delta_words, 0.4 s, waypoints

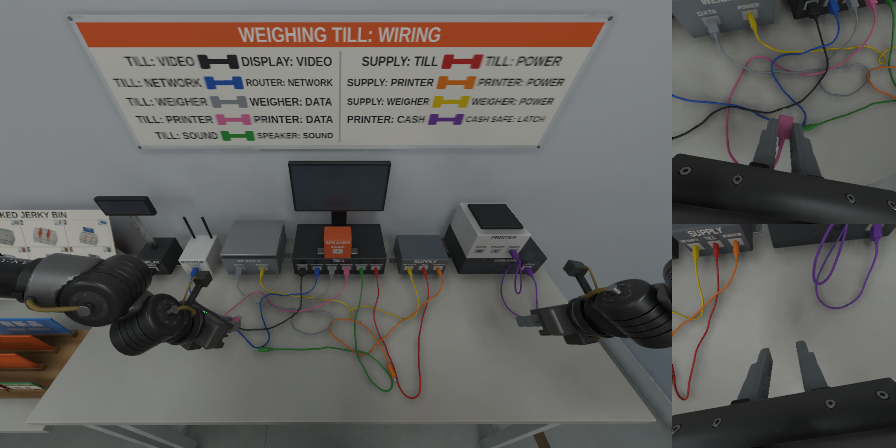R 428 539 280, -8 91 41, 98 1 17, 30. L -242 570 287, 24 87 44, 88 -1 -48, 16. Base. Head 0 42. Camera 687, 0 67 74, 100 0 0

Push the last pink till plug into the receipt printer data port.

L right 10 up 8 near 3 ccw 8 close 16 B500500500
